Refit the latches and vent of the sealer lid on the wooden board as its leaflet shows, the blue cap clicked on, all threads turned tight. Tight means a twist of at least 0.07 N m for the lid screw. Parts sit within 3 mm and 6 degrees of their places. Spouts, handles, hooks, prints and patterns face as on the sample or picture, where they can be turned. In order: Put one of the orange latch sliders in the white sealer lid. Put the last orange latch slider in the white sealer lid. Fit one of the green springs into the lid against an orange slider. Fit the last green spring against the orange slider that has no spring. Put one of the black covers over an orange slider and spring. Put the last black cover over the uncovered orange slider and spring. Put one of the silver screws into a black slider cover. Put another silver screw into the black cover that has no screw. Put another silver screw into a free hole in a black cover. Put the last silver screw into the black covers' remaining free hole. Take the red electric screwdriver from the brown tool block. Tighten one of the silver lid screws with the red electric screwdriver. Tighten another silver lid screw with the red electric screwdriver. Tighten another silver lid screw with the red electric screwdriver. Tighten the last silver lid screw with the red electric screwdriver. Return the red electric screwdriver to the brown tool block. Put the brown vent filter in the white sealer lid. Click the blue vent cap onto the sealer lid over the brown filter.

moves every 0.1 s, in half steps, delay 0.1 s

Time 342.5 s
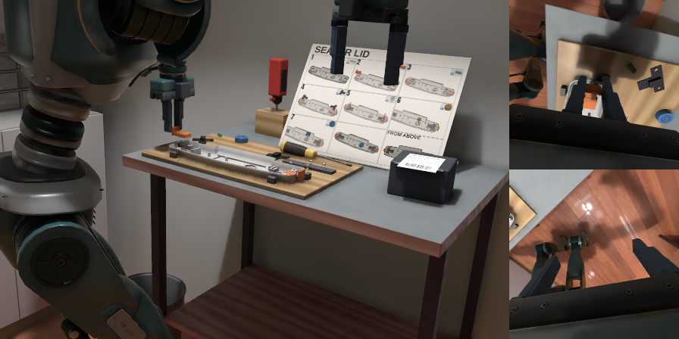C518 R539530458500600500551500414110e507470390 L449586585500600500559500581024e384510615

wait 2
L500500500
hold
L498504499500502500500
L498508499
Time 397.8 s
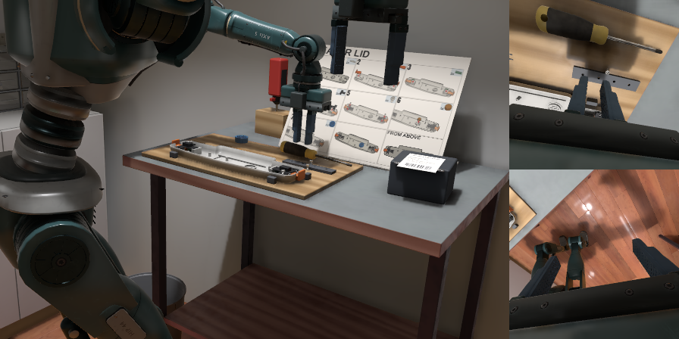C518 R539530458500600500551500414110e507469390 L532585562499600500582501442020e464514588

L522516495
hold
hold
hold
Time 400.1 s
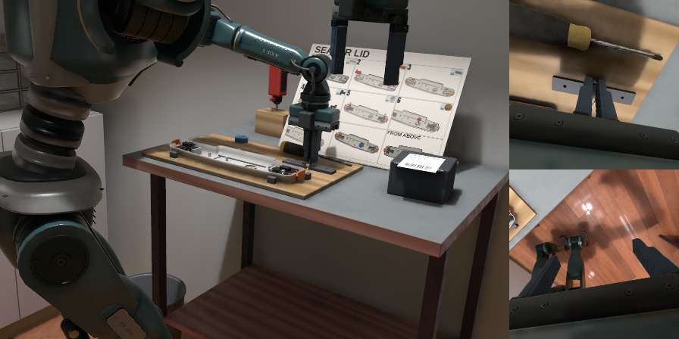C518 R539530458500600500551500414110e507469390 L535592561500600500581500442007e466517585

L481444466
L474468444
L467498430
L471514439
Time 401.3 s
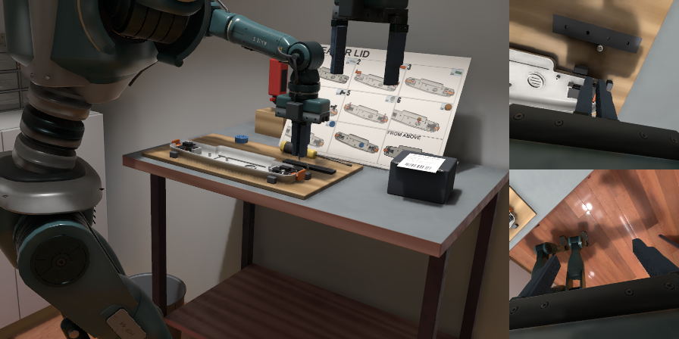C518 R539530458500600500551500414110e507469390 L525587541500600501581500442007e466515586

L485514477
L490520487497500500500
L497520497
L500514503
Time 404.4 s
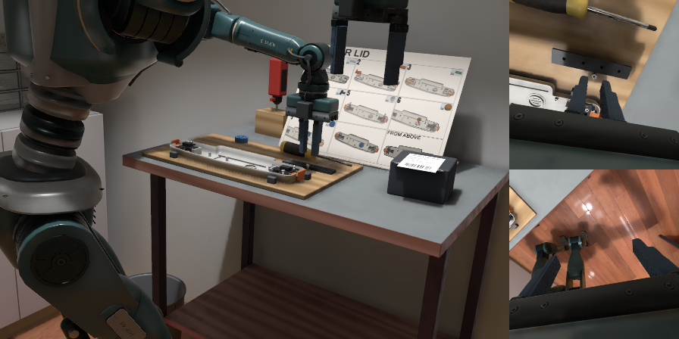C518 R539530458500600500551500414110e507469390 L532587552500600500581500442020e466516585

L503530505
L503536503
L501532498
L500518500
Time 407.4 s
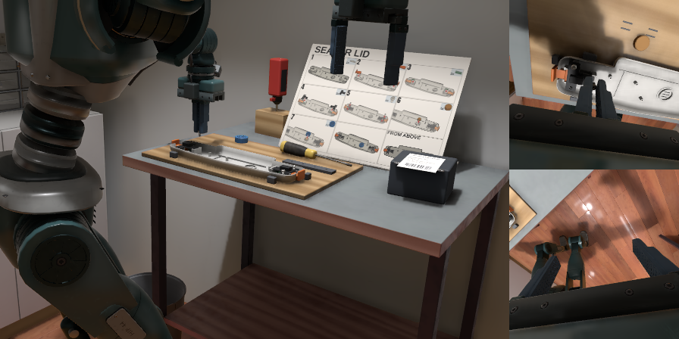C518 R539530458500600500551500414110e507469390 L463584579500600500581500442007e400510618

L477512509
L493504502
hold
hold
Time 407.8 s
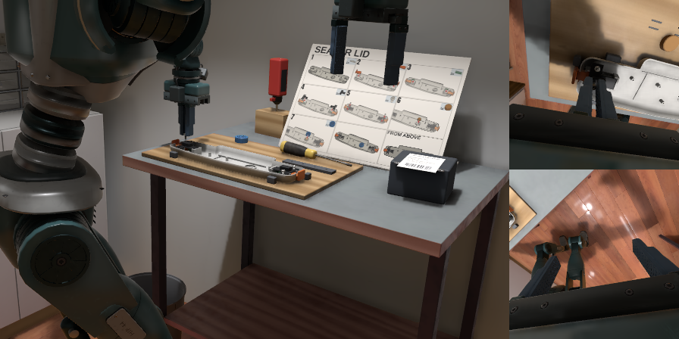C518 R539530458500600500551500414110e507469390 L459586581500600500581500442007e396510617

L493502489
L485504480
L482510477
L485514480
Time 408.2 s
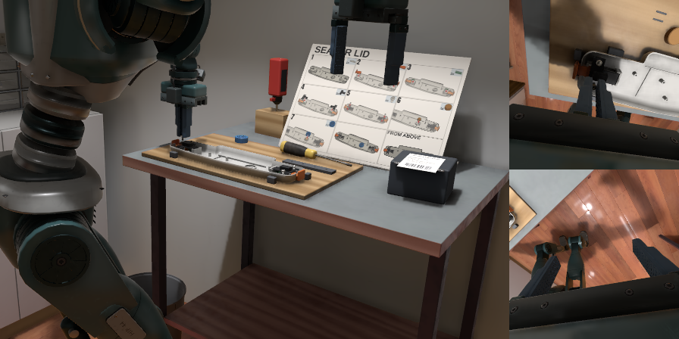C518 R539530458500600500551500414110e507469390 L456587578500600500581500442007e396511617

L492518488e507500501
L497520497
L502514501
L502508501
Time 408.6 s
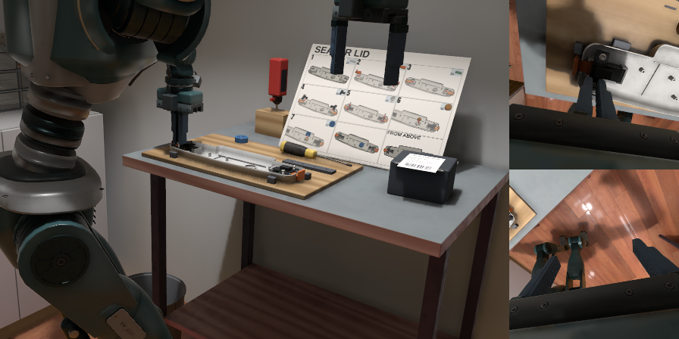C518 R539530458500600500551500414110e507469390 L455591576500600500581500442007e397511618

L502506501
hold
L500502500
hold
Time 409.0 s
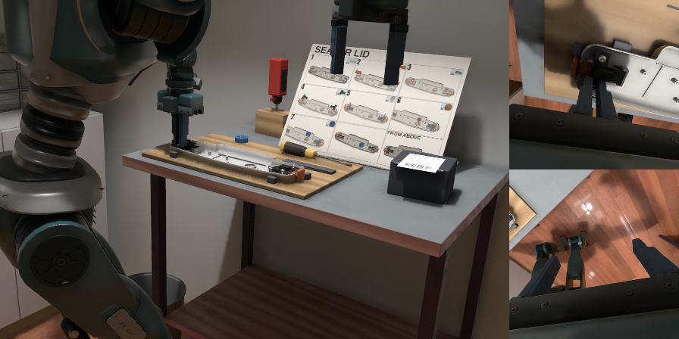C518 R539530458500600500551500414110e507469390 L455592576500600500581500442007e398512618

hold
L500500500501500498510
L500500500501500498506
hold
hold
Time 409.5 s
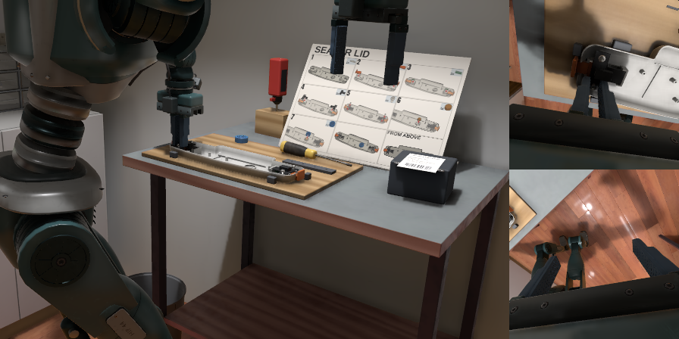C518 R539530458500600500551500414110e507469390 L455592576500600500581500442013e397512618

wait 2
L500480500
L502456501
L505436507
L508428512
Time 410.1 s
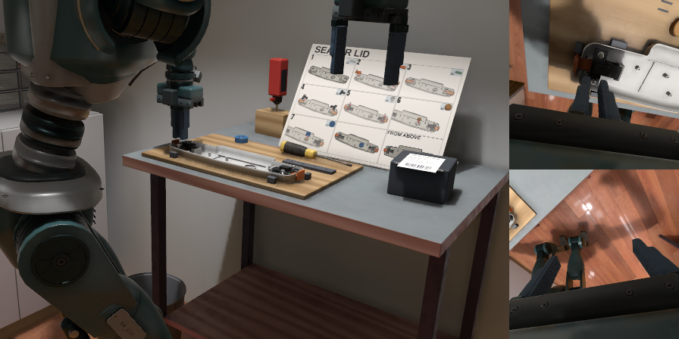C518 R539530458500600500551500414110e507469390 L456583577500600500581500442013e395509617

L513436516
L513454519
L510478513
hold
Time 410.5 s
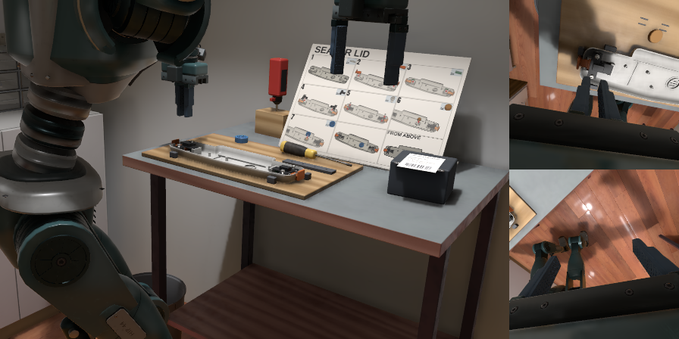C518 R539530458500600500551500414110e507469390 L458573580500600500581500442013e393506617

L500500500
hold
L500500500
B497503494
B492508483
B486515470
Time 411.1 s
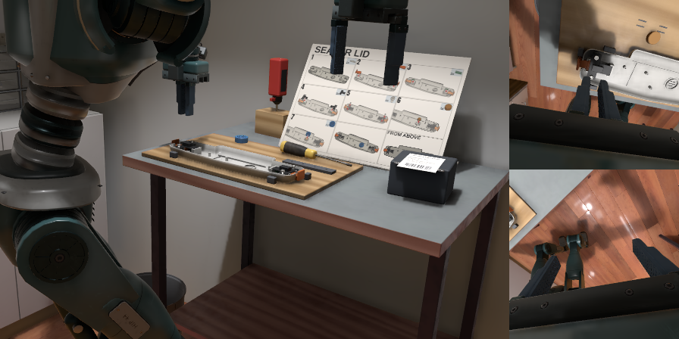C518 R538530456500600500550500414110e503469389 L458573580500600500581500441013e395506618

B481521459
B476526449
B473530441
B470533435
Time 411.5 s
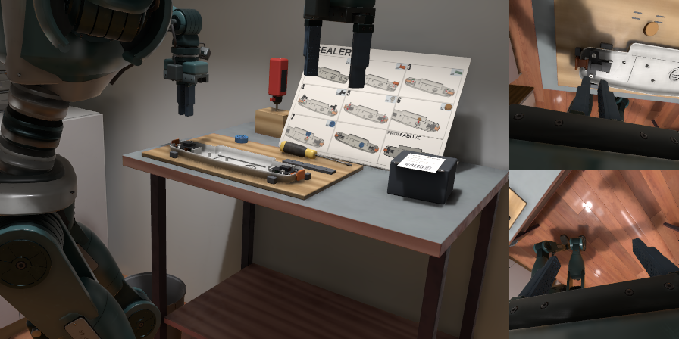C518 R521530445500600500538500408110e474469383 L458573578500600500572500431013e401506626

B468536430
B467537427
B468538427
B468537429
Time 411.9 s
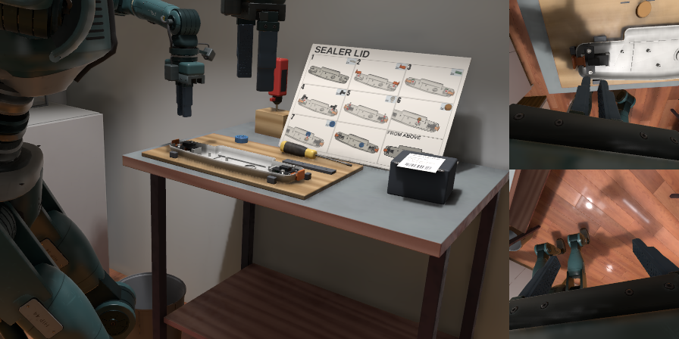C518 R490530432500600500518500402110e430469381 L457573576500600500555500417013e412506634

B470535432
B472531437
B475527445
B479522455
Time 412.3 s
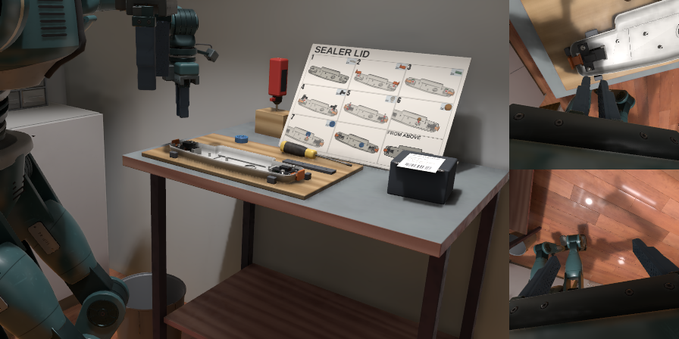C518 R459530427500600500498500400110e392469388 L456573574500600500538500407013e423506640

B484517466
B489512477
B495506489
hold
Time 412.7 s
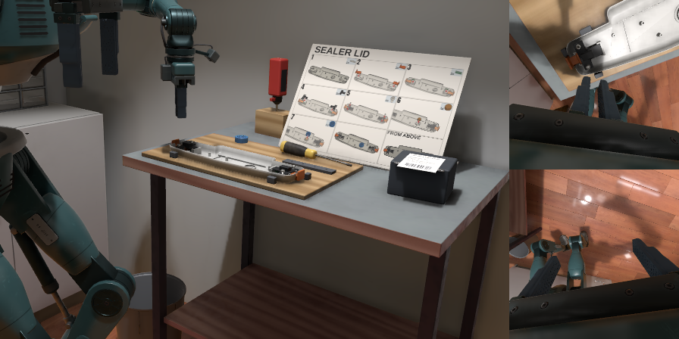C518 R445530426500600500488500401110e378469393 L456573573500600500529500404013e428506642

hold
hold
hold
L511492515500498500540
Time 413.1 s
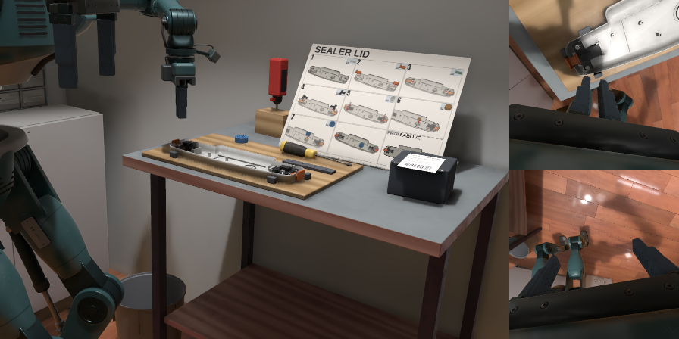C518 R445530426500600500488500401110e378469393 L456573573500600500529500404013e428506642

L524482531500494500540
L537470549500490500540
L548464564500490500540
L553460571500488500533
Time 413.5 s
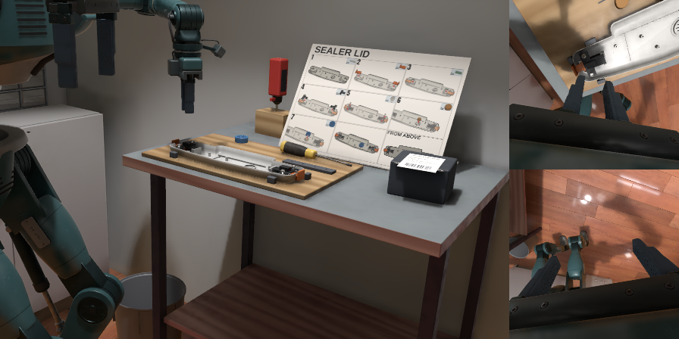C518 R445530426500600500488500401110e378469393 L462568581500600500534500406037e421505645

L554458572500488500500
L556458573500488500500
L554460572500486500500
L554460572501486498500
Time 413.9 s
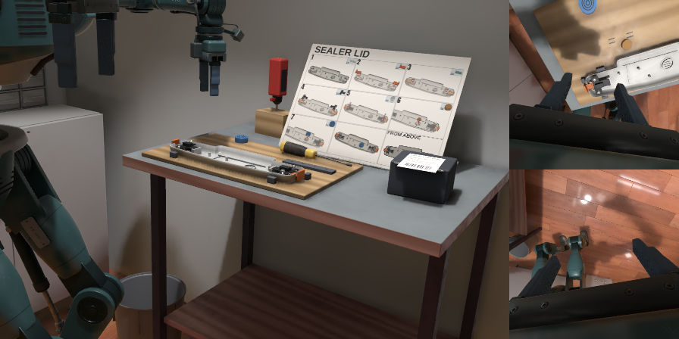C518 R445530426500600500488500401110e378469393 L474559597500600500542500409066e417504647

L554458572501488498500
L554458572502488501500
L554460572502488501500
L554460572501488498500e519482490
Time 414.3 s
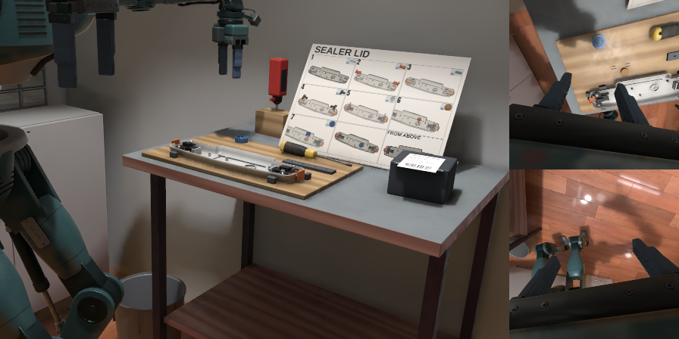C518 R445530426500600500488500401110e378469393 L486550613499600500551500414066e420503646

L554460572501488498500
L556460573501486498500
L558468575500486500500
L559476576500486500500
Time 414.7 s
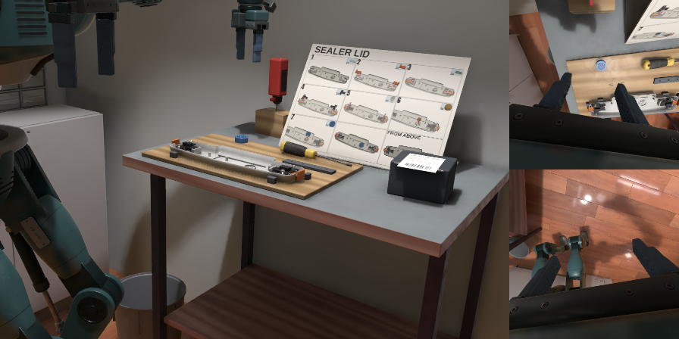C518 R445530426500600500488500401110e378469393 L498542629500600499559500419066e427499642

L558484575503484500500
L553492571503484500500
L551498564501486498500
L543502554501488498500
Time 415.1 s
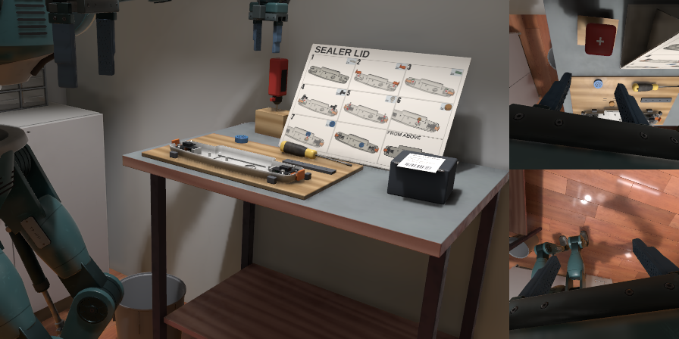C518 R445530426500600500488500401110e378469393 L510538644500600499568500426066e439496633

L535502542503490500500
L525502532503492500500
L514502517
hold
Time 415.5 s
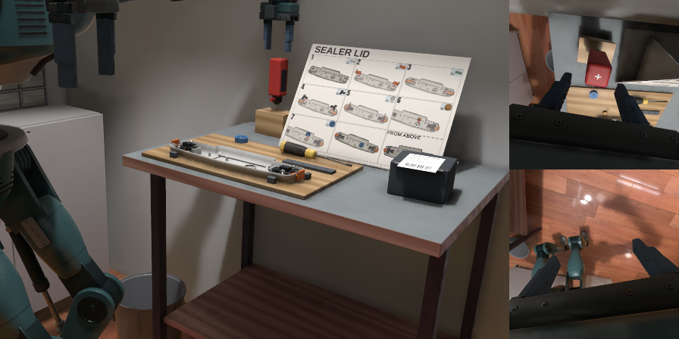C518 R445530426500600500488500401110e378469393 L517538653500600499573499431066e451495620

hold
hold
L502516494500496500500
L503532490500492500500
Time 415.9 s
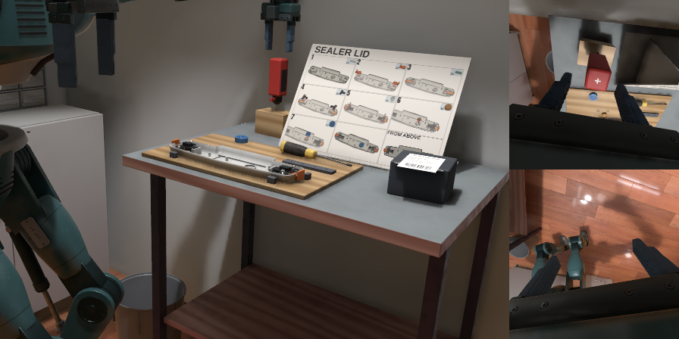C518 R445530426500600500488500401110e378469393 L517539653500600500573500432066e450496621

L504548493
L503556497
L501560498500498500500
L500558500
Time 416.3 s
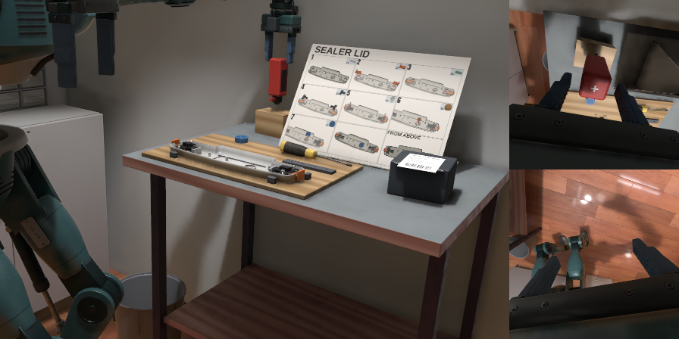C518 R445530426500600500488500401110e378469393 L518549651500600500575500434066e448501625

L500552500
L500540500
L500522500
hold
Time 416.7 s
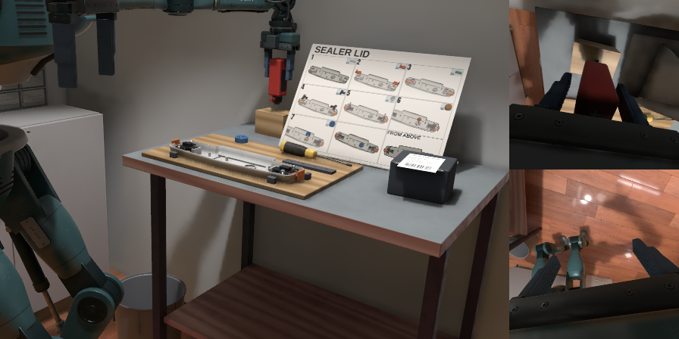C518 R445530426500600500488500401110e378469393 L518560651500600500576500434066e447505626

L500500500
L500500500500500500460
L500500500500500500460
L500500500500500500460
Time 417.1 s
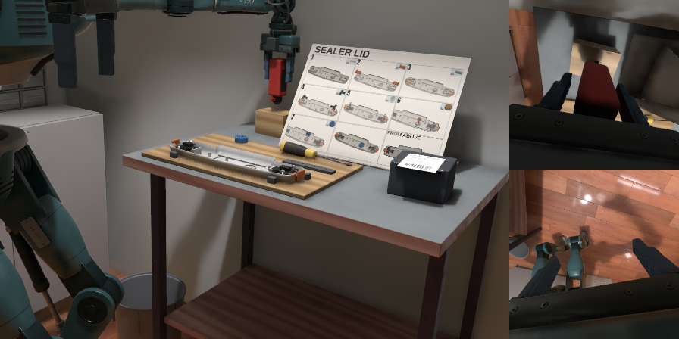C518 R445530426500600500488500401110e378469393 L518560651500600500576500434057e447505626

L500500500500500500460
L500500500500500500460
L500500500502500501490
L500500500502500501490
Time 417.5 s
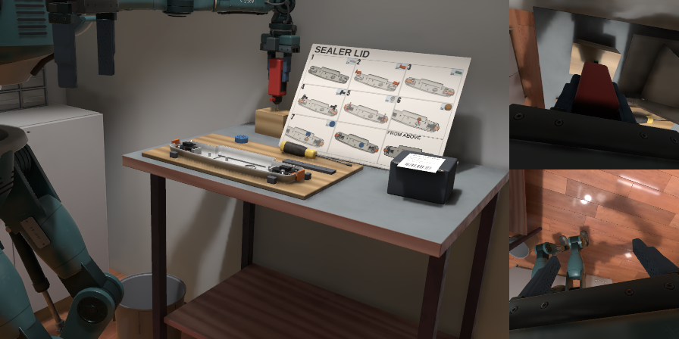C518 R445530426500600500488500401110e378469393 L518560651500600500576500434042e447505625

L500500500500500500490
hold
hold
hold
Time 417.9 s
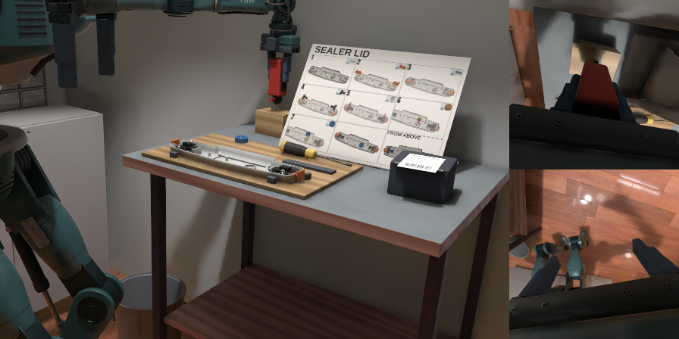C518 R445530426500600500488500401110e378469393 L518560651500600500576500434042e447505625

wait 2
L500478500
L500454500
L500430500
L498418499
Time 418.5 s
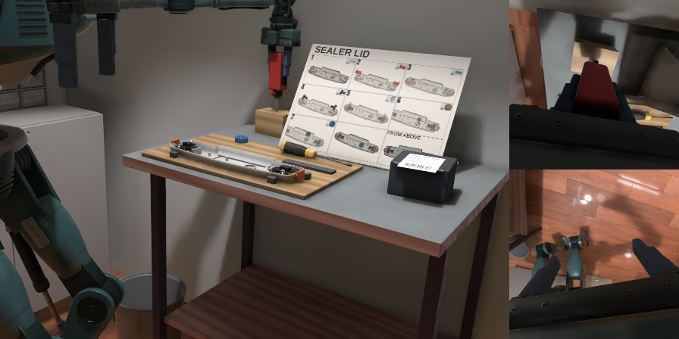C518 R445530426500600500488500401110e378469393 L518552651500600500575500434042e448501625

L494416492
L489426485
L478454474
L468482460
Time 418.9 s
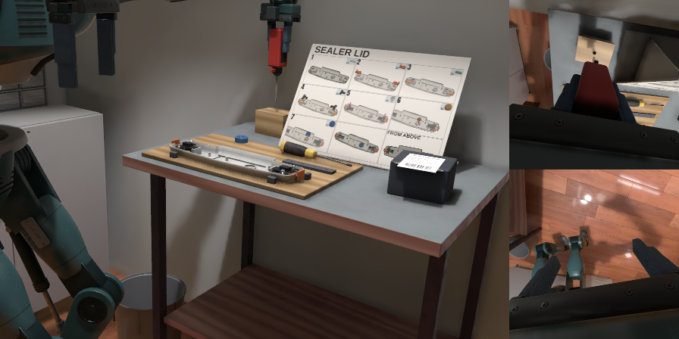C518 R445530426500600500488500401110e378469393 L515537648500600500576500434042e444495628

L461496457
L454496446e443500546
L441496430
L433498418
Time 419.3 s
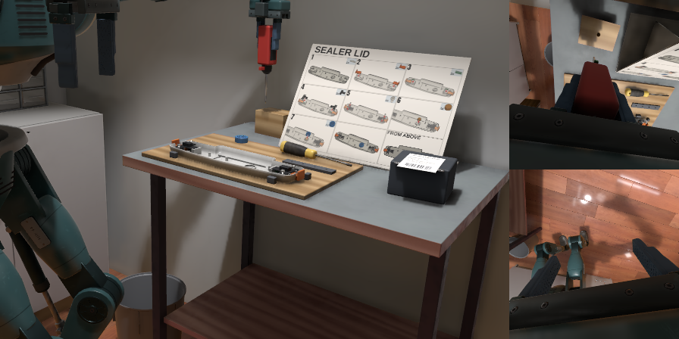C518 R445530426500600500488500401110e378470393 L505536636500600501576501434042e431496639

L430498415
L430500415
L429498414
L429498414
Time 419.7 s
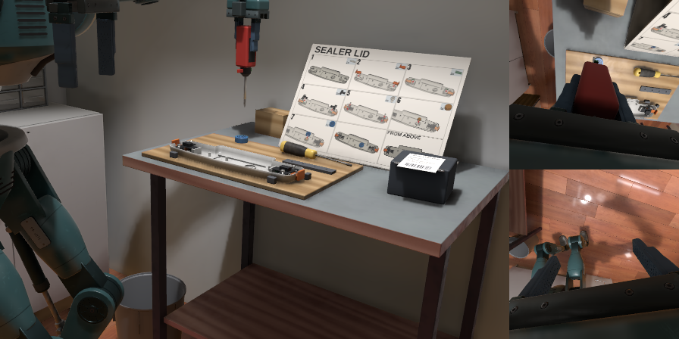C518 R445530426500600500488500401110e378469393 L488536616500600501575501434042e421499645

L430502415
L430510415
L432522416
L435532419
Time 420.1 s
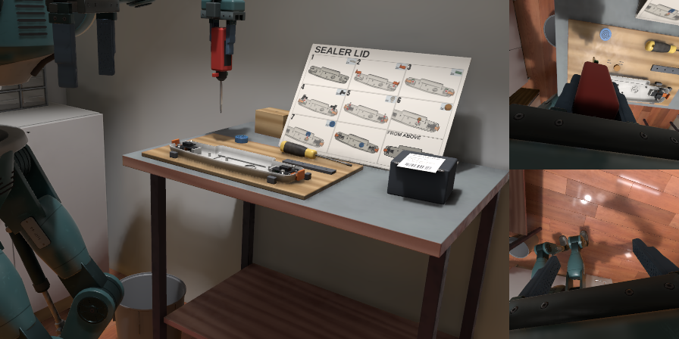C518 R445530426500600500488500401110e378469393 L475539600500600501575500434042e418500646

L437544423
L444546432
L459538447e507498498
L473526464
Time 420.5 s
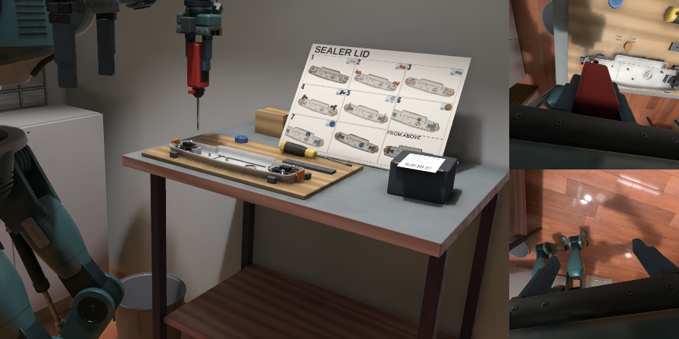C518 R445530426500600500488500401110e378469393 L463548586500600501576500434042e418501646

hold
L495502496
hold
hold
L500502500
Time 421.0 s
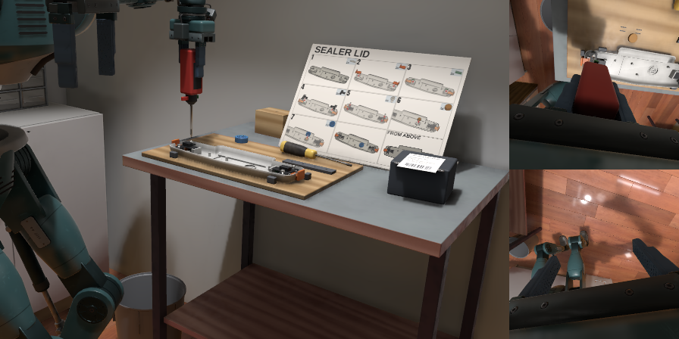C518 R445530426500600500488500401110e378469393 L461550584500600500576500434042e419501646

L499506502
L499510502
L500510500
L500510500500502500500
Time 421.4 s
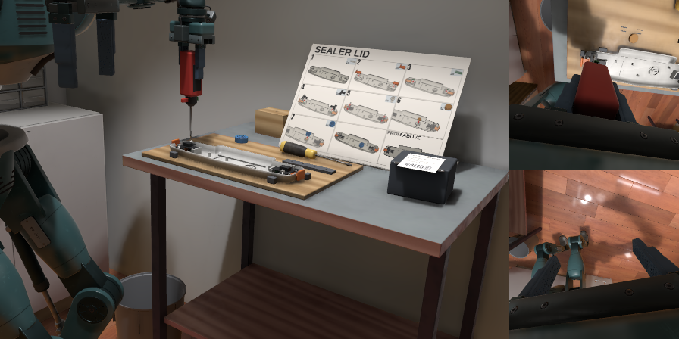C518 R445530426500600500488500401110e378469393 L461552585500600500576500434042e418502646

L500508500
L500510500
L500514500
hold
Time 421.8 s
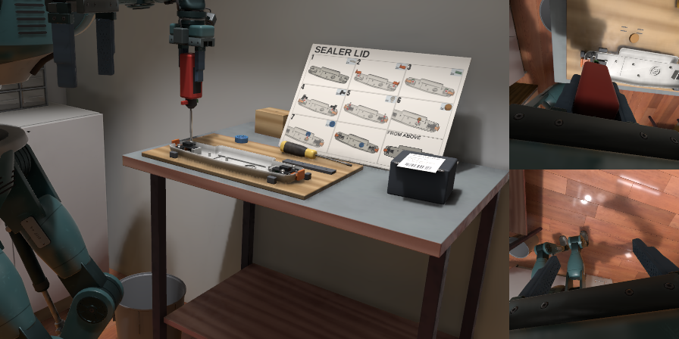C518 R445530426500600500488500401110e378469393 L461553584500600500575500434042e418502646

hold
L500514500
hold
hold
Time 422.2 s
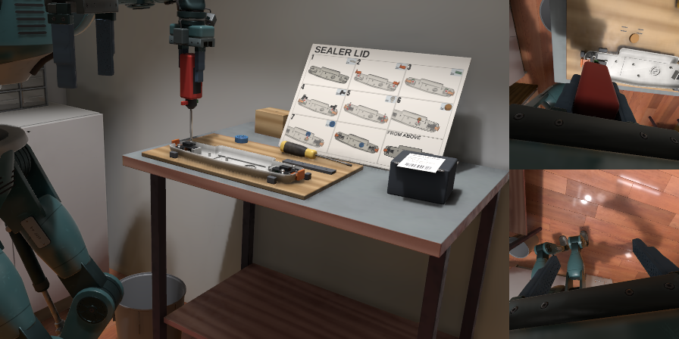C518 R445530426500600500488500401110e378469393 L461553584500600501575501434042e419502646

hold
L500514500
L500514500498502499500
hold
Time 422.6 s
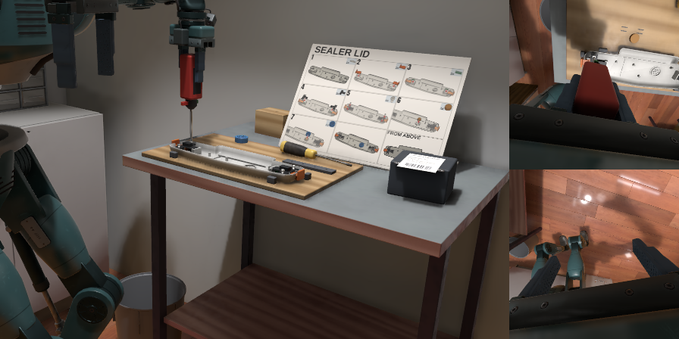C518 R445530426500600500488500401110e378469393 L461553584500600501575501434042e418502646

hold
hold
hold
hold
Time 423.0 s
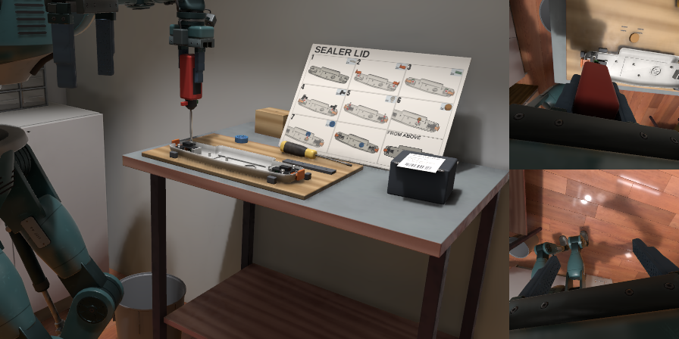C518 R445530426500600500488500401110e378469393 L461553584500600501574500433042e418502646

L500514500
hold
hold
hold
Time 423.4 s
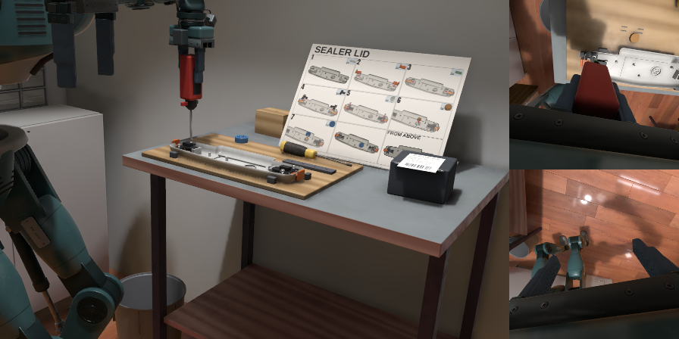C518 R445530426500600500488500401110e378469393 L461553584500600501574500433042e418502646

L500514500500502500500
hold
hold
hold
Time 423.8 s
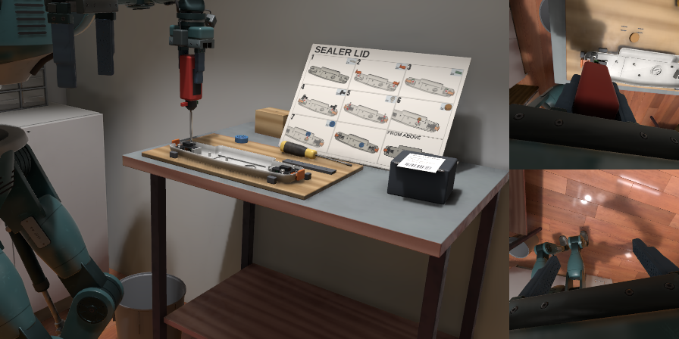C518 R445530426500600500488500401110e378469393 L461554584500600501574500433042e419502646

hold
hold
hold
hold
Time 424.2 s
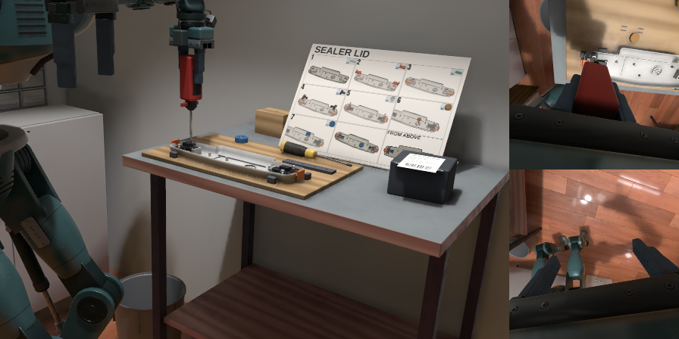C518 R445530426500600500488500401110e378469393 L461554584500600501574500433042e418502646

hold
L502514501
L502500501500502500500
hold
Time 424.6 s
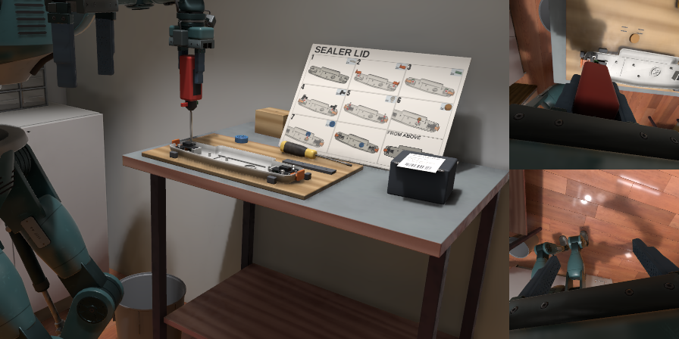C518 R445530426500600500488500401110e378469393 L461554585500600500575500434042e418502646

L501500498
hold
hold
L500500500500490500500
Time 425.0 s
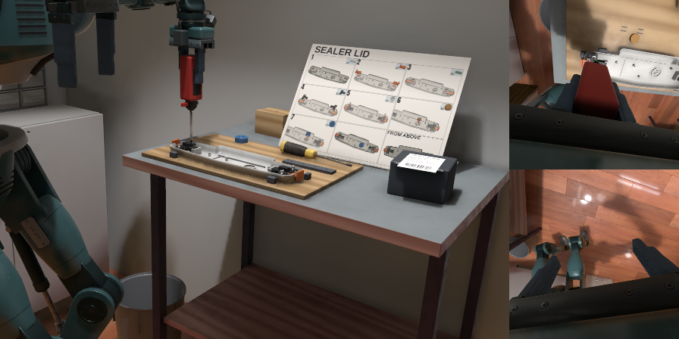C518 R445530426500600500488500401110e378469393 L461554584500600500575500434042e418502646

L500498500500480500500
L500494500500486500500
L500488500
L500480500
